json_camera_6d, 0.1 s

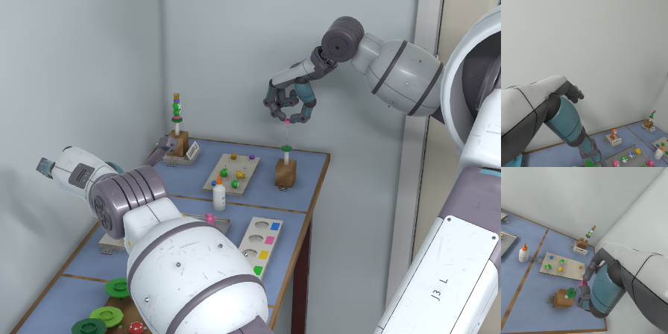R 91 -111 1999, -3 89 46, -84 -27 46, 3, tips 25 40 134, 28 72 136, 9 55 79. L -242 29 1343, 5 22 97, 90 42 -14, 119, tips 21 13 152, 30 -130 154, 6 -130 154. Base. Camera 1762, 2 -89 -45
{"right": {"position": [0.091, -0.111, 1.999], "rotation": [-0.534, 0.374, -0.758, -0.845, -0.267, 0.464], "gripper": 0.003, "thumb": [0.025, 0.040, 0.134], "index": [0.028, 0.072, 0.136], "middle": [0.009, 0.055, 0.079]}, "left": {"position": [-0.242, 0.029, 1.343], "rotation": [0.435, -0.882, 0.179, 0.899, 0.415, -0.139], "gripper": 0.119, "thumb": [0.021, 0.013, 0.152], "index": [0.030, -0.130, 0.154], "middle": [0.006, -0.130, 0.154]}, "base": [0.000, 0.000, 0.000]}

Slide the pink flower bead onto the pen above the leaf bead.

{"right": {"position": [0.090, -0.108, 2.000], "rotation": [-0.534, 0.374, -0.758, -0.845, -0.268, 0.464], "gripper": 0.000, "thumb": [0.025, 0.050, 0.130], "index": [0.029, 0.063, 0.131], "middle": [0.009, 0.055, 0.080]}, "left": {"position": [-0.242, 0.029, 1.343], "rotation": [0.436, -0.882, 0.179, 0.899, 0.416, -0.139], "gripper": 0.119, "thumb": [0.021, 0.013, 0.152], "index": [0.030, -0.130, 0.154], "middle": [0.006, -0.130, 0.154]}, "base": [0.000, 0.000, 0.000]}
